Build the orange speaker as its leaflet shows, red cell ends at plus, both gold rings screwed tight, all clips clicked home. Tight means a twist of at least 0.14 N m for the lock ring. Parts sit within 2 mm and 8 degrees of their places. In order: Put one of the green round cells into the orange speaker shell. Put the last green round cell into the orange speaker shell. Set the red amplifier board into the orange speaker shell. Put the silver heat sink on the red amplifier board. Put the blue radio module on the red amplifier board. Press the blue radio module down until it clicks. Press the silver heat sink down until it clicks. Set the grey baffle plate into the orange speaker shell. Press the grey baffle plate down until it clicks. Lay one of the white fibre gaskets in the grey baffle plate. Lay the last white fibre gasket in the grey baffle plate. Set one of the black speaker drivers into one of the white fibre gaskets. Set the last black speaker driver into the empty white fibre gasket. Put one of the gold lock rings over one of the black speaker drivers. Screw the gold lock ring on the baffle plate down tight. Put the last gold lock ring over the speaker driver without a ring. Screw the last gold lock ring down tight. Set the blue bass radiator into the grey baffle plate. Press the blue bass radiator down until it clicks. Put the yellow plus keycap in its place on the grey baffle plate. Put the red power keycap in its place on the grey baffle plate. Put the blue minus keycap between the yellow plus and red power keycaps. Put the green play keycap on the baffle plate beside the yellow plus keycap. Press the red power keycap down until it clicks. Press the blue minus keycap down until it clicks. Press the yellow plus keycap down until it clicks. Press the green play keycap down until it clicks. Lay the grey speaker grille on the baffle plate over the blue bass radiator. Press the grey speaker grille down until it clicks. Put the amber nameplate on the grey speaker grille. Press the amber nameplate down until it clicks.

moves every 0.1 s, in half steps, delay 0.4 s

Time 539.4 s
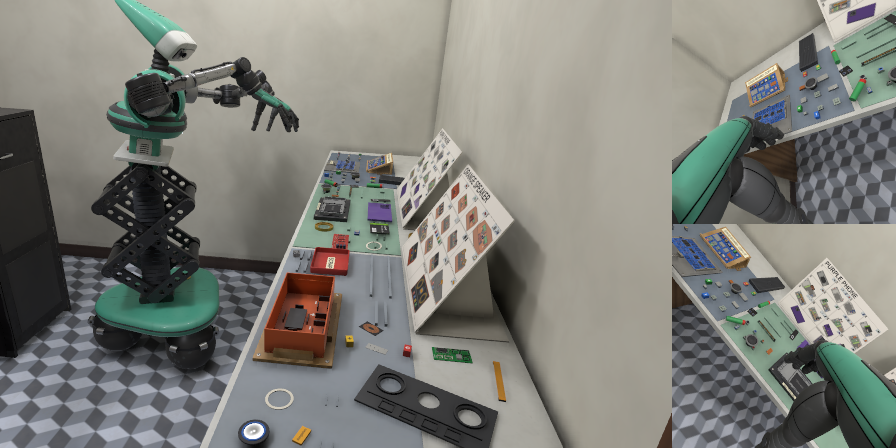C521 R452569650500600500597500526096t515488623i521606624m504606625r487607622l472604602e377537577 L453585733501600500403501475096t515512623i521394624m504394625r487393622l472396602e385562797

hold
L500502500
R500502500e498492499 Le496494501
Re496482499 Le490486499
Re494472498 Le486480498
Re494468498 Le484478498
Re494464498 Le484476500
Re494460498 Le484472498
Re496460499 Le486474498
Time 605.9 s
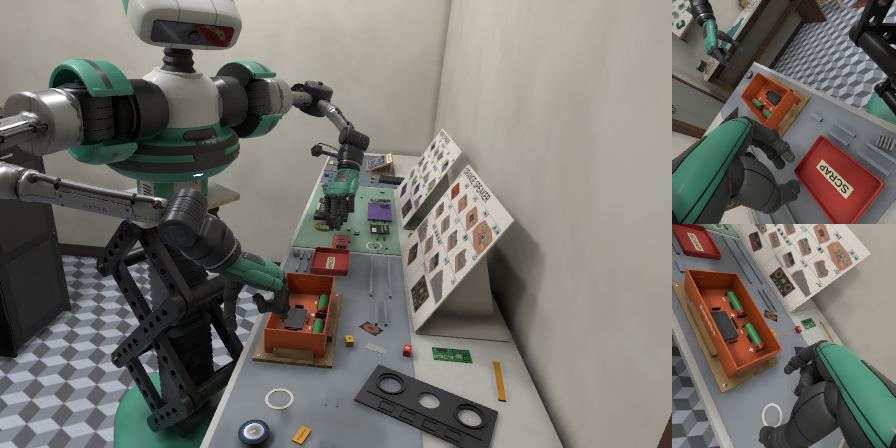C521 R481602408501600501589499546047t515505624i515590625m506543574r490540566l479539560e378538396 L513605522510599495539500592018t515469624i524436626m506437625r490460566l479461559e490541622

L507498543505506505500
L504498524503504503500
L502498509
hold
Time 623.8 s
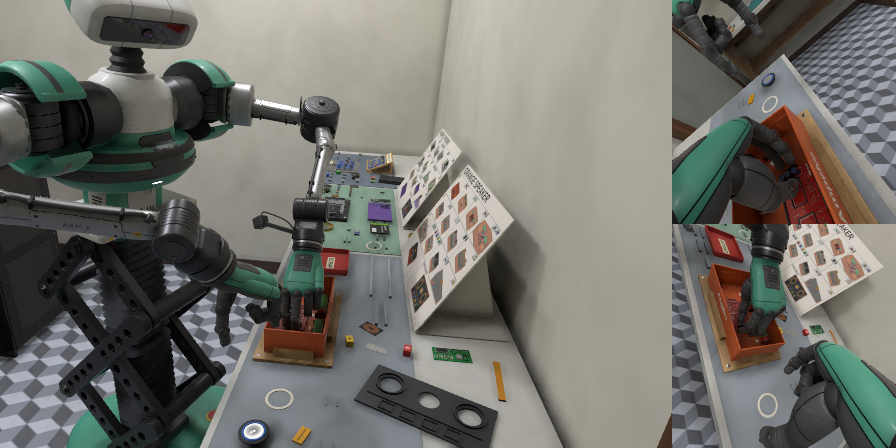C521 R479602400500600501579499561047t515505624i515590625m506543574r490540566l479539560e380539370 L491626441501600497508503600017t515469625i524438625m506436625r490459561l478460555e498544543

L500454500
Lr500501501
L498496501
hold
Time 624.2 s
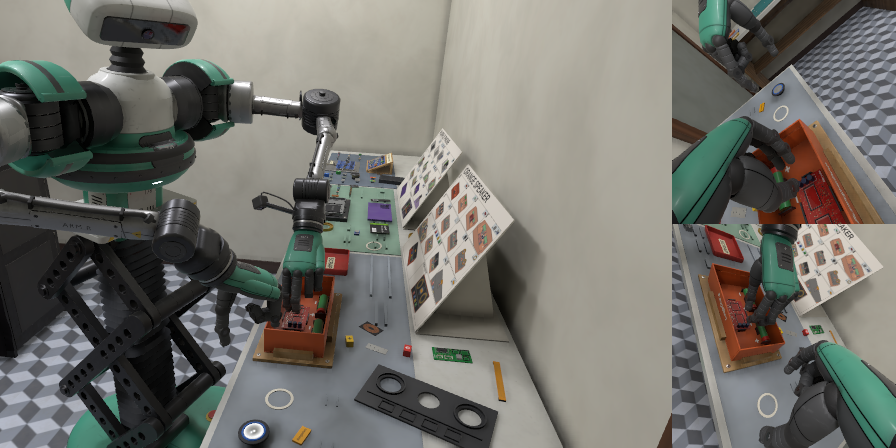C521 R479602400500600501579499561047t515505624i515590625m506543574r490540566l479539560e380539370 L491614441501600497508503600016t515469625i524438625m506437625r490459564l478460558e498539546

hold
Lt500501500i500498501m500501500
Lt500510502i500487503m499506496
Lt500525502i498472503m499518476
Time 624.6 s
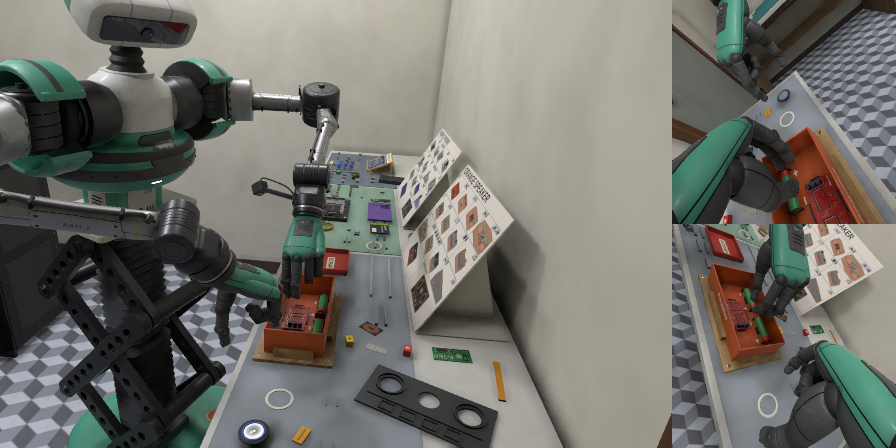C521 R479602400500600501579499561047t515505624i515590625m506543574r490540566l479539560e380538370 L491608441501600497508503600016t515469625i524438625m506437625r490460566l478460559e498535547

Lt500537499i494464499m500519458
Lt500534497i495470496m501510458
Li493483495
Lm500499490
Lm500500496
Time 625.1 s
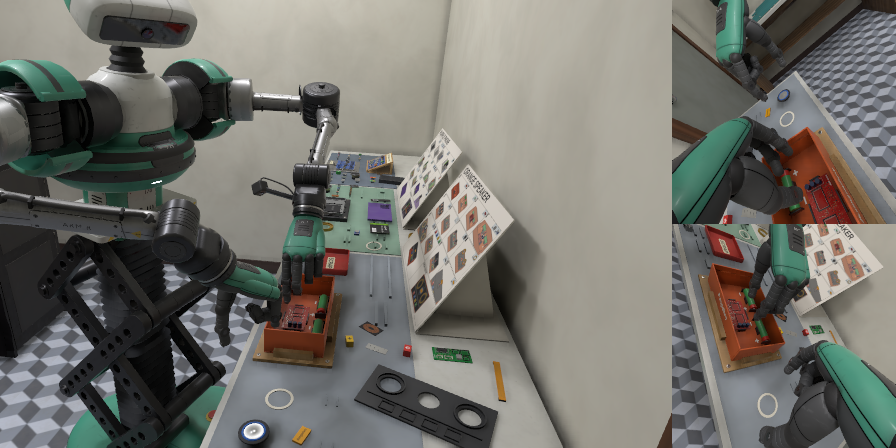C521 R479602400500600501579499561047t515505624i515590625m506543574r490540566l479539560e380538370 L491608441501600497508503600035t515484627i523418629m505451610r490460566l478460559e498535547

hold
L499498502t500494501i500502500
L498500531500498500500t500488502i500507501
L496502567502494501500t500485500i500511500
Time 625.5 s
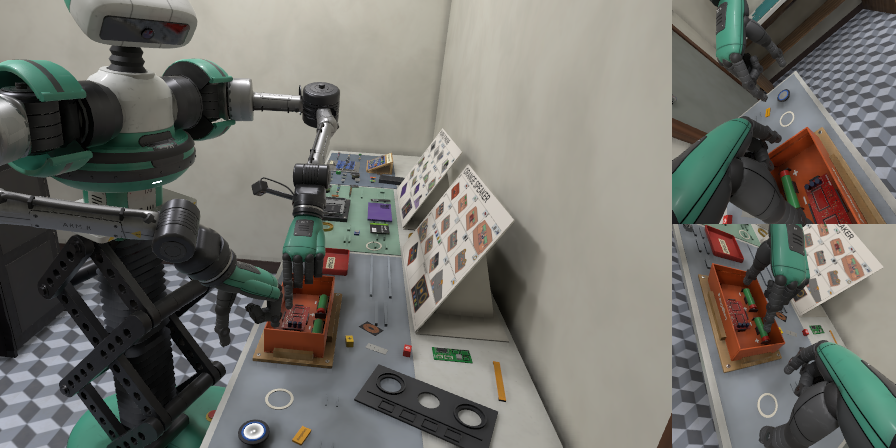C521 R479602400500600501579499561047t515505624i515590625m506543574r490540566l479539560e380538370 L491608441501600497508503600070t515511623i516397625m506456576r490460566l478460559e498535547

L495506596502492501500t500487496i500507499
L493506608500490500500t500489490
L492506614500490500500t501488484i500506491e466496609
L492506614502492501500t501491486i501511483e456496606
L492506612504492501500t501489491i501511483e446500608
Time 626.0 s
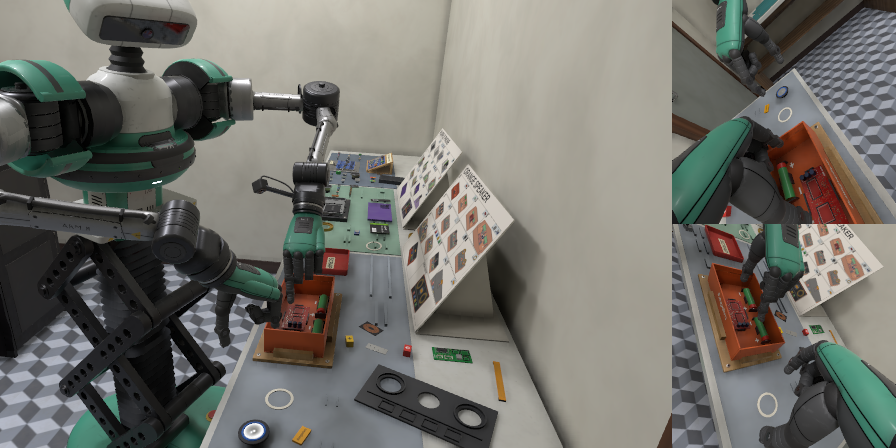C521 R479602400500600502579499561047t515505624i515590625m506543574r490540566l479539560e380538370 L491609447501600498506502600055t515501625i515406627m506456574r490460566l478460559e498535553

L494506612504492501500t501489497i501509490e434504606
L492508614502492501500t500493499i501510497
L492508614502492501500i501511500
L492506614502492501500t500500499i501505500
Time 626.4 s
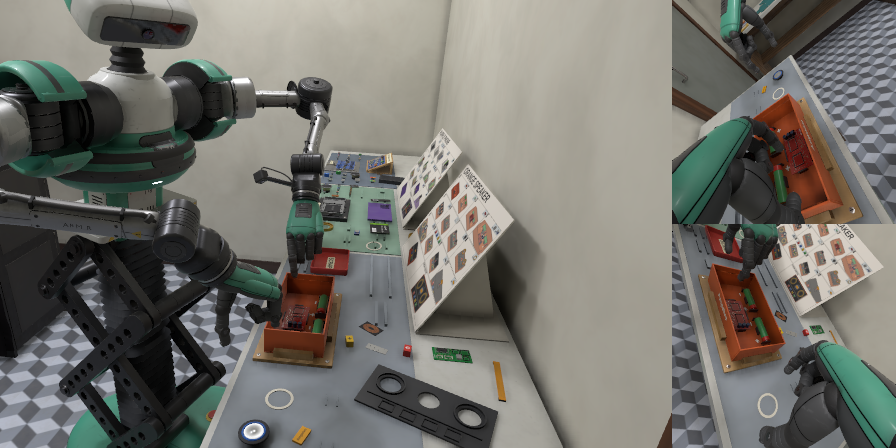C521 R479602401500600501579499561047t515505624i515590625m506543574r490540566l479539560e380539370 L490610470501600498499502600034t516486610i515418618m506456574r490460566l478460559e491534576

L492506614503490503500t500501500i500504500
L492508614503490503500t501500500
L492508612502492501500t500497500
L493518602502494501500t500496500e385512535
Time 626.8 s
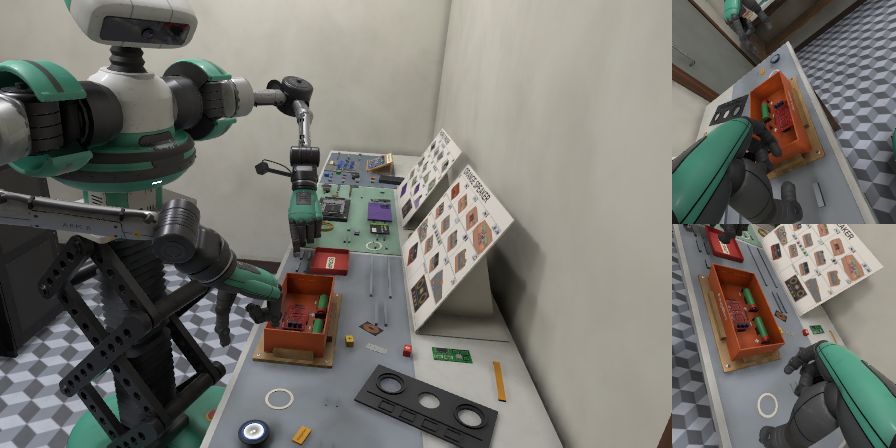C521 R479602400500600501579499561047t515505624i515590625m506543574r490540566l479539560e380538370 L489611494501600498493502600018t517476607i517430608m506456574r490460566l478460559e474537598

L495530586502494501500t500498499i501503499e414510520
L498540553t501500500i500500499e458504509
L499546527t500499499i500502499e498498501
L502534509t500498500i499499500e513498499
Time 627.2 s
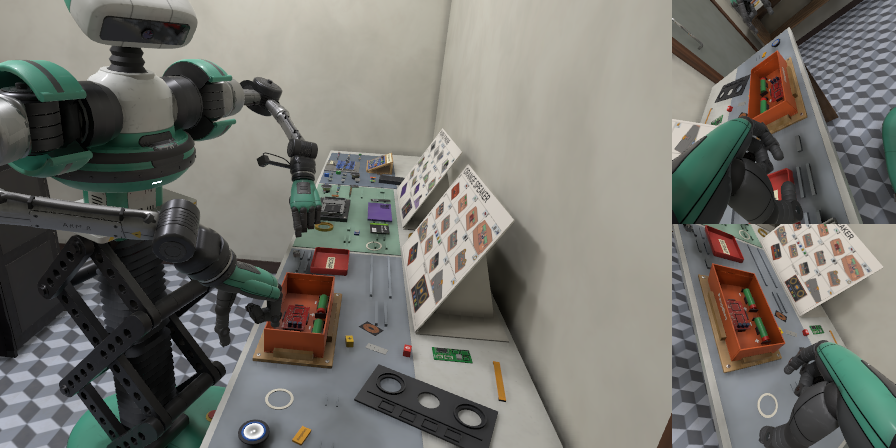C521 R479602400500600501579499561047t515505624i515590625m506543574r490540566l479539560e380538370 L487612517501600499486501599016t517476606i517434608m506457574r490460566l478460559e448539613

Li500499501e509500498
hold
hold
hold
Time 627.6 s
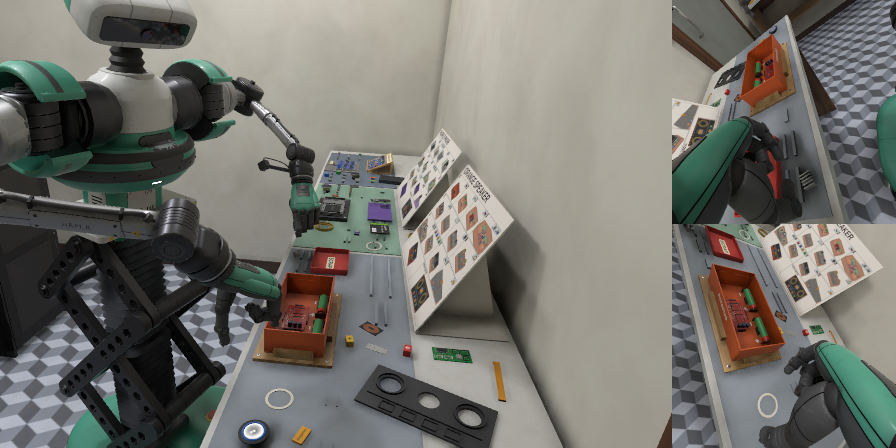C521 R479602401500600501579499561047t515505624i515590625m506543574r490540566l479539560e380539370 L487620530501600500483501599013t517474606i518435607m506457574r490460566l478460559e437541616

L500526500
L500552500502500501500e545488494
L500556500e553486489
L501542498e540492490
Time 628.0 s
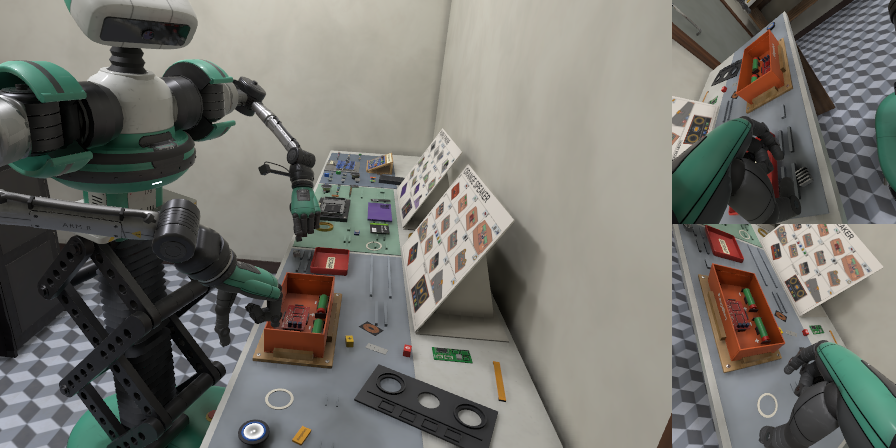C521 R479602400500600501579499561047t515505624i515590625m506543574r490540566l479539560e380539370 L487622530500600500483500599012t517472606i518434608m506456574r490460566l478460559e438540616

L500524500
hold
hold
hold
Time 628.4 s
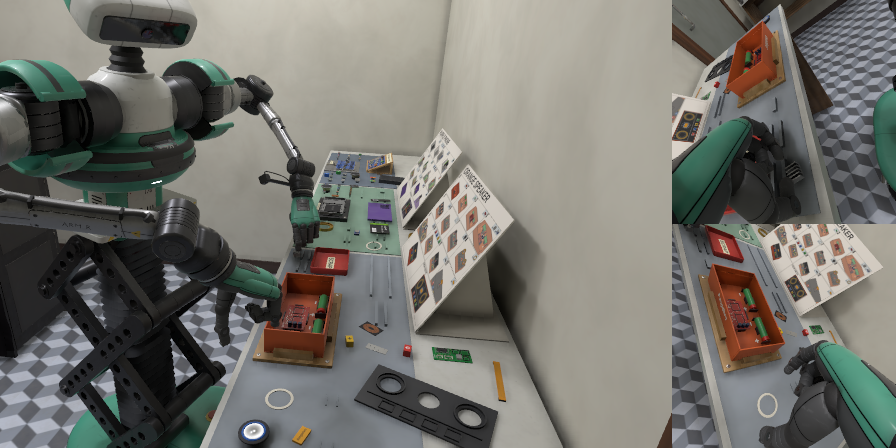C521 R479602400501600501579499561047t515505624i515590625m506543574r490540566l479539560e380538370 L487630530500600501483499599012t517472606i518434608m506456574r490460566l478460559e445539614

Lt500498501i500503500
Lt500496501i500505500
Lt500496500i500505500
Lt500497500i500505500
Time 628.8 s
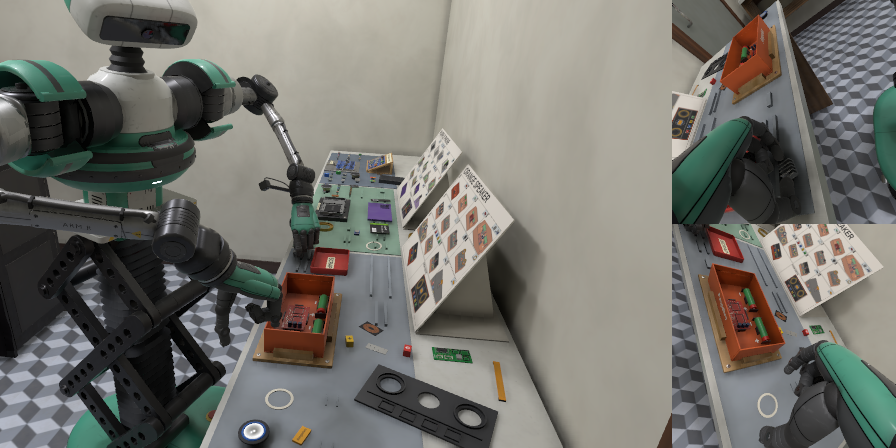C521 R479602400500600501579499561047t515505624i515590625m506543574r490540566l479539560e380538370 L487633530500600501483499599012t517472606i518434608m506456574r490460566l478460559e448538614

Lt500500499i500501500
Li501503498
Lt501497498i501505497m500500497r500500497l501500498
Lt501496498
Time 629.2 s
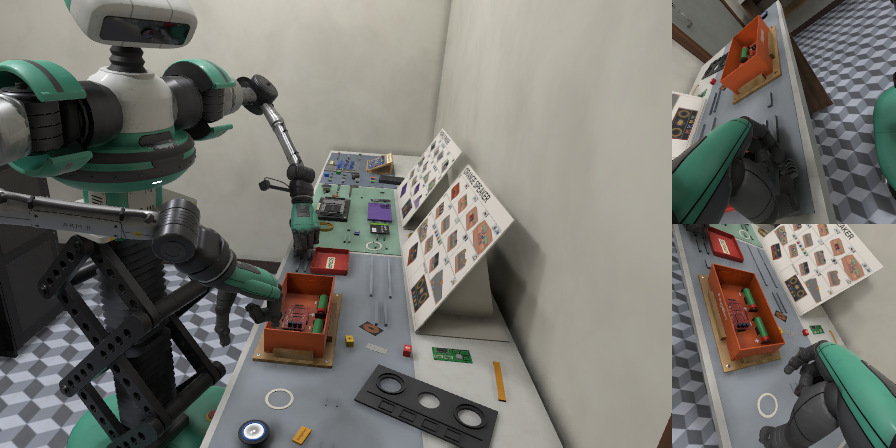C521 R479602400500600501579499561047t515505624i515590625m506543574r490540566l479539560e380538370 L487633530500600501483499599007t517469607i518438608m506457574r490460566l478460559e448538614

Lt501494498i501506498m500500497r500500497l501500497
L498494499m500500497r500500497
L498484499m500500497l501500498
L500470500t500494497m500500497r500500497l500500498
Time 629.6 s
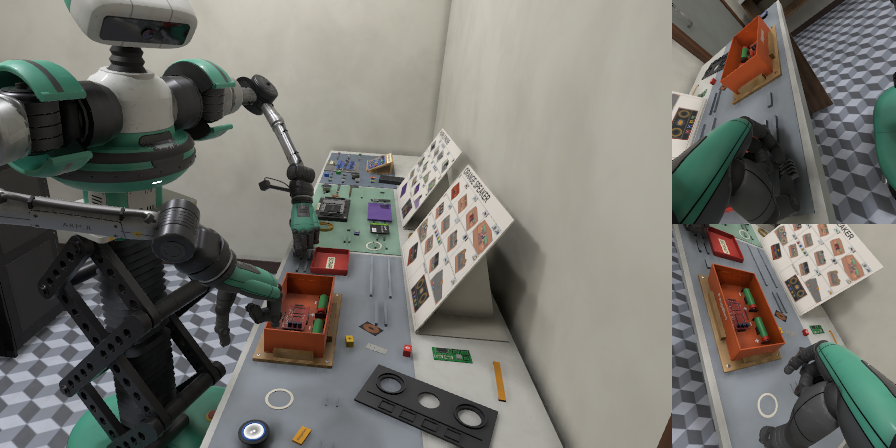C521 R479602400500600501579499561047t515505624i515590625m506543574r490540566l479539560e380538370 L487633530500600501483499599007t518470607i518439608m506456572r490460564l479460558e448538614

L500460500
L500456500m500500497r500499497l500500498
L500458500
L500472500i501506497m500500497r500499498l500499498
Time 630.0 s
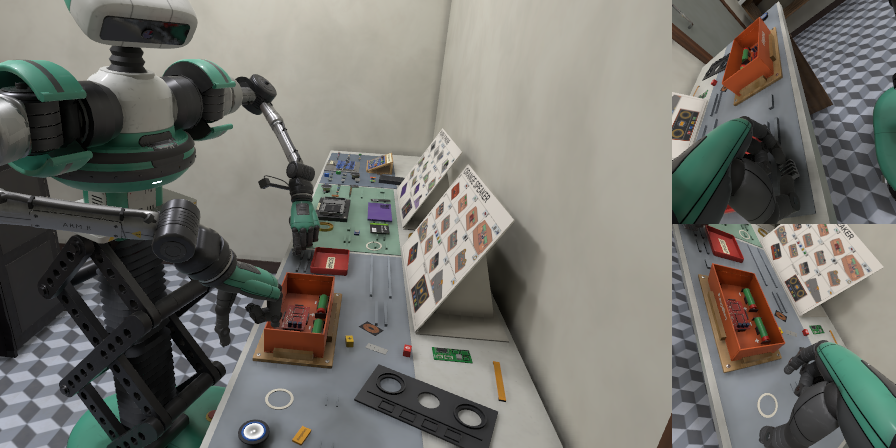C521 R479602400500600501579499561047t515505624i515590625m506543574r490540566l479539560e380538370 L486631530500600501483499599007t518469607i518439608m506456569r490460561l479460556e447538614

hold
Lm500499498r500499498l500499498
hold
L500494500
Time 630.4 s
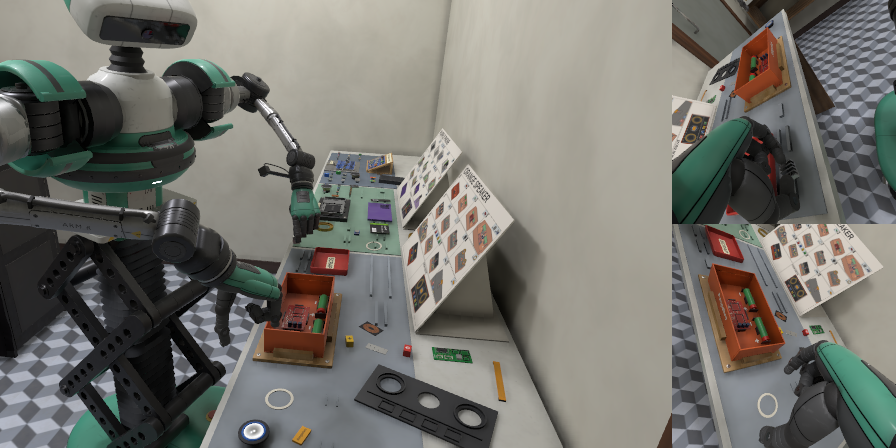C521 R479602400500600501579499561047t515505624i515590625m506543574r490540566l479539560e380538370 L486622530500600501483499599007t518469607i518439609m506456566r490459558l479460553e441537615

L500460500m500499499r499498499l500499499
L501422498
L499396496e459502505
L500394485499502502500e479510502
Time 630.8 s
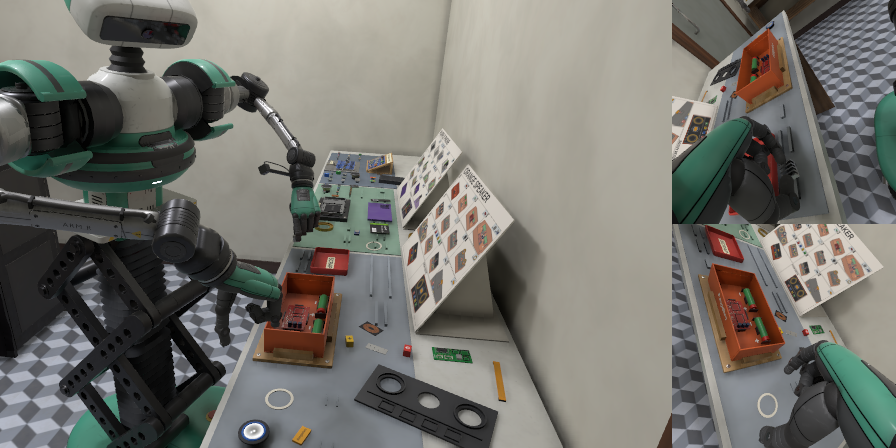C521 R479602400500600501579499561047t515505624i515590625m506543574r490540566l479539560e380538370 L487622530500600501483499599007t518469607i518439609m506456563r490459557l478459552e441537616

L505416452499506502500
L512446416499508502500
L515476392499510502500
L515492384499512502500
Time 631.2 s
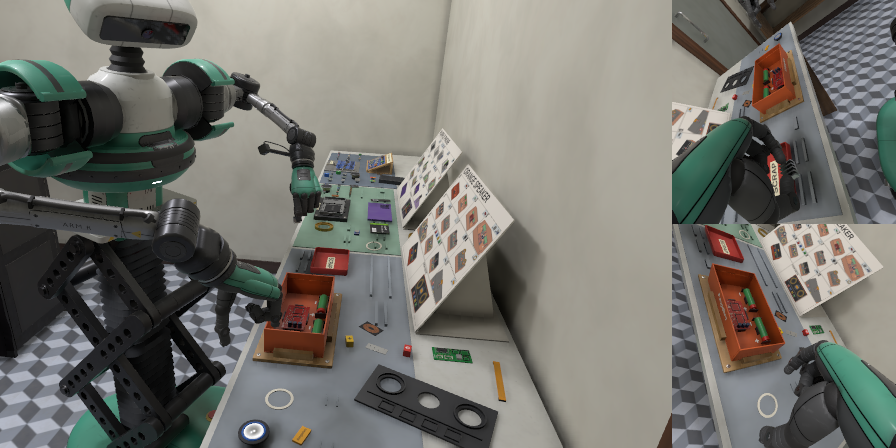C521 R479602400500600501579499561047t515505624i515590625m506543574r490540566l479539560e380538370 L487605529501600501483499599008t518469607i518439609m506455563r490457556l478458551e434537617

L514500381499512502500
L512500381498512501500
L512500381498512501500
L514500381498512499500e600490399
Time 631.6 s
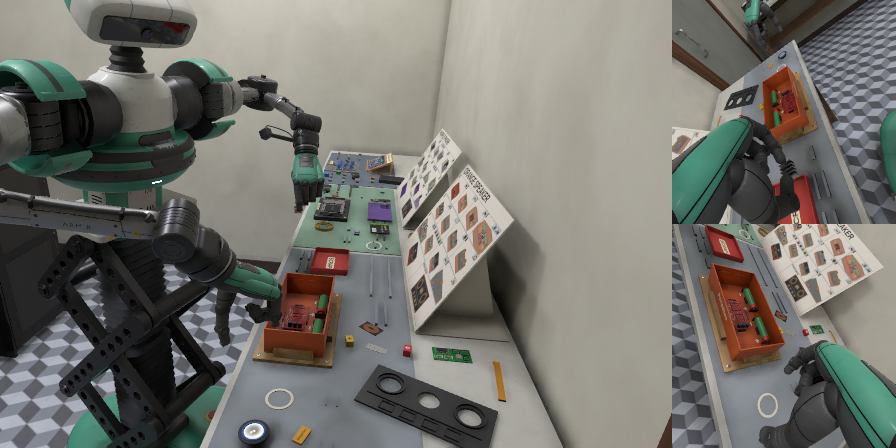C521 R479602401500600501579499561047t515505624i515590625m506543574r490540566l479539560e380538370 L489595512499600500489499599008t518469607i518439609m506455563r490457556l478458551e450537613

L514500381498512499500e587486395
L515502384498510499500
L515512386498510501500
L512526394498510501500
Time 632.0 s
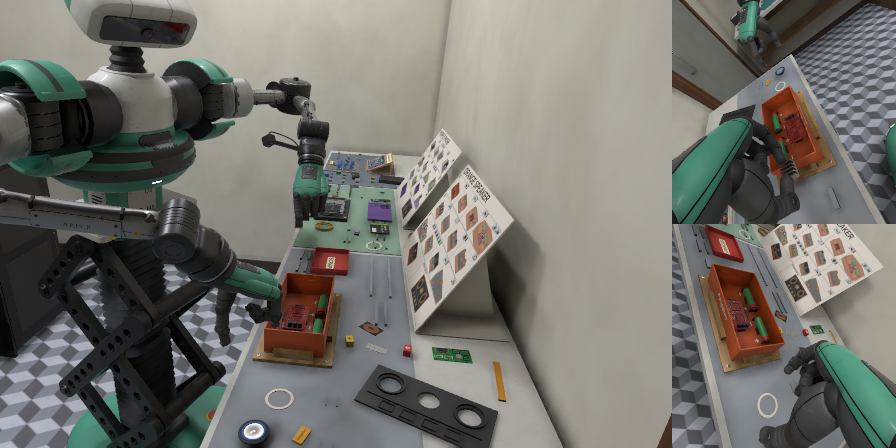C521 R479602401500600501579499561047t515505624i515590625m506543574r490540566l479539560e380538370 L491595487497600501498499600008t518469607i518439609m506455563r490457556l478458551e477536596

L508560425498508499500
L505592460
L504604486e503540474
L502596501498500499500e499538481
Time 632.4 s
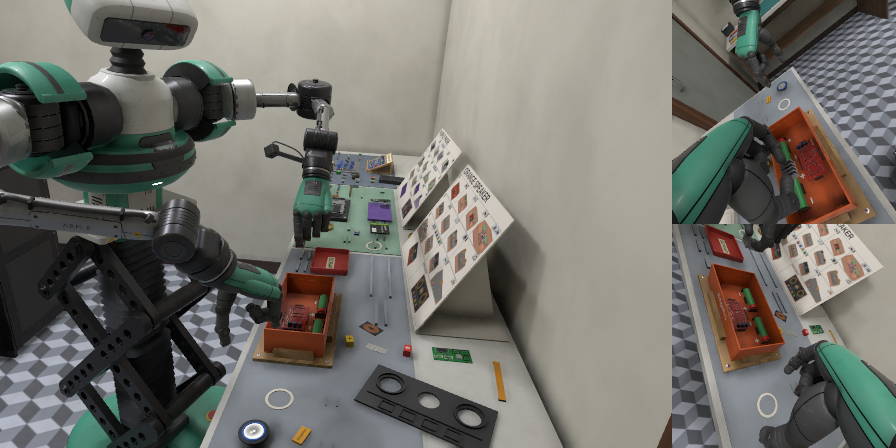C521 R479602400500600501579499561047t515505624i515590625m506543574r490540566l479539560e380539370 L493597462496600500507500600008t518469607i518439609m506455562r490457556l478458551e493535573

L501576504e498530491
L501560504e498526493
L502532501
hold
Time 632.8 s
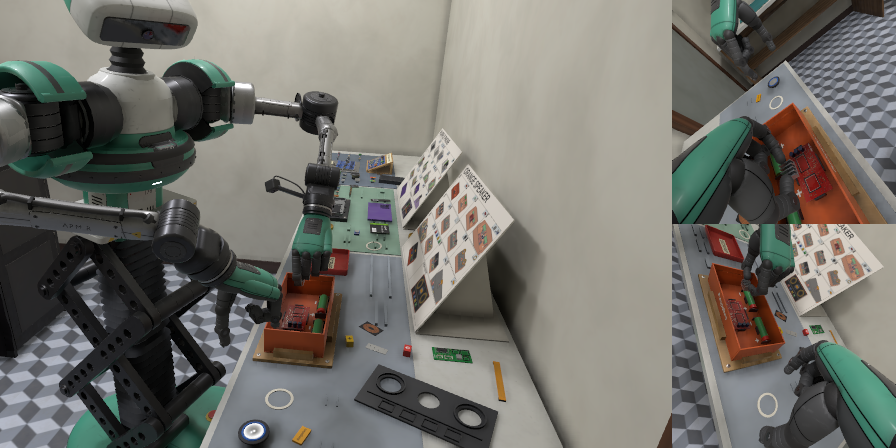C521 R479602400500600501579499561047t515505624i515590625m506543574r490540566l479539560e380539370 L494614454496600500509500600008t518469607i518439609m506455562r490457556l478458551e496542559

hold
hold
L499504502501498498500
L498510501501498496500
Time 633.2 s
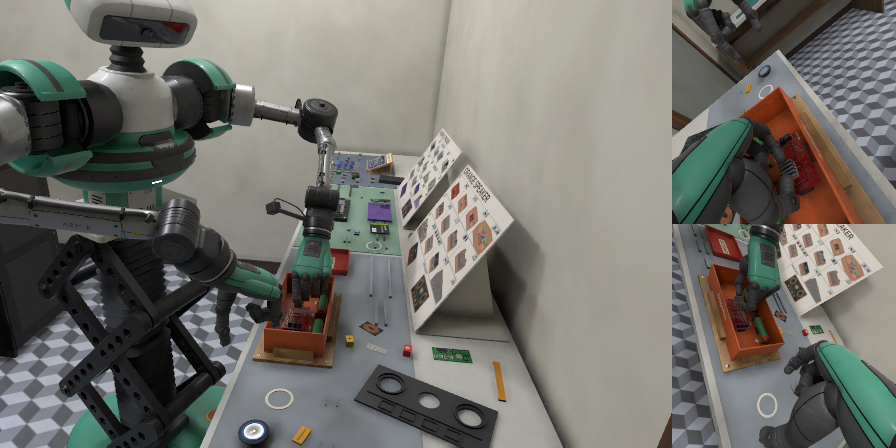C521 R479602400500600501579499561047t515505624i515590625m506543574r490540566l479539560e380538370 L494625454496600500510501600008t518469607i518439609m506455562r490457556l478458551e496547558

L498514501499498496500
L498514501499500496500
L499512502
L500508500501500498500
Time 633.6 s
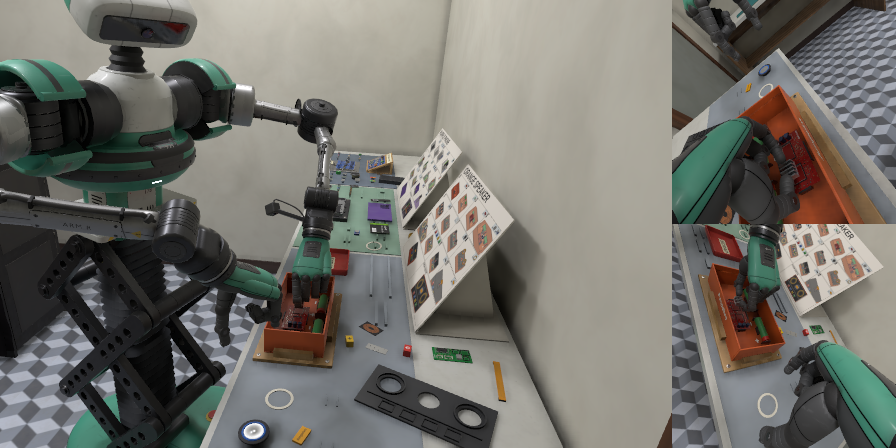C521 R479602400500600501579499561047t515505624i515590625m506543574r490540566l479539560e380538370 L494625454497600500509500600008t518469607i518439609m506455562r490457556l478458551e496547558

L500504500
L500502500
hold
hold
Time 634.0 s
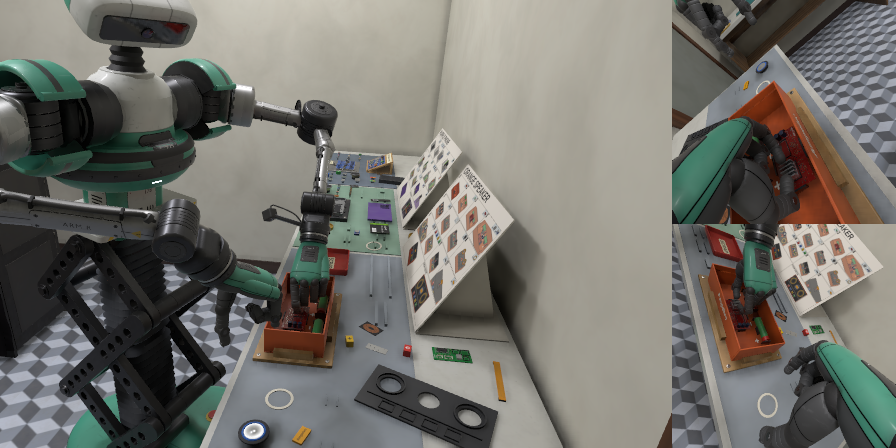C521 R479602400500600501579499561047t515505624i515590625m506543574r490540566l479539560e380538370 L494628455500600500509500600008t518469607i518439609m506455562r490457556l478458551e496548557

Lt501496498i501505497
Lt500499499i500502499
Lt500501500i500499500
Lt500502500
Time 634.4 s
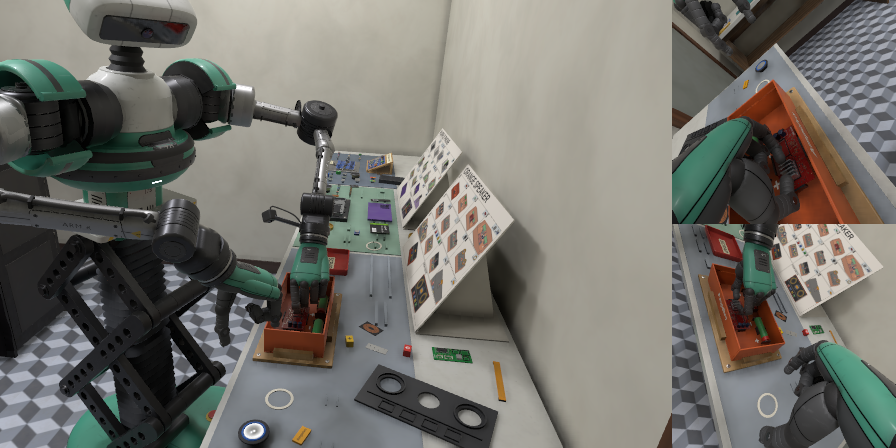C521 R479602400500600501579499561047t515505624i515590625m506543574r490540566l479539560e380538370 L494628455500600500508500600008t518469607i518439609m506455562r490457556l478458551e496548557

Lt500503500i500498500
Lt500502500i500497500m500500501
L500496500m500501504r500501502l500501501
L500478500t500499500m500501506r500502506l501502505
